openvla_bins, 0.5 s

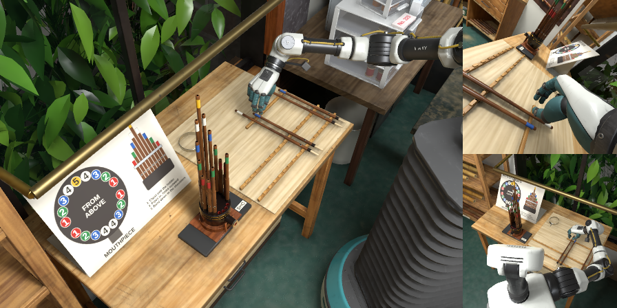R 103 -157 1506, -12 76 64, -58 47 -67, 13, tips 15 33 125, 24 61 125, 6 61 125, -10 40 66, -21 39 59. Base. Camera 1136, 0 -65 -76

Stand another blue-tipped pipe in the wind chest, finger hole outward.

127 129 128 128 128 128 35 128 128 128 128 128 128 128 128 128 128 128 128 128 128 128 124 126 120
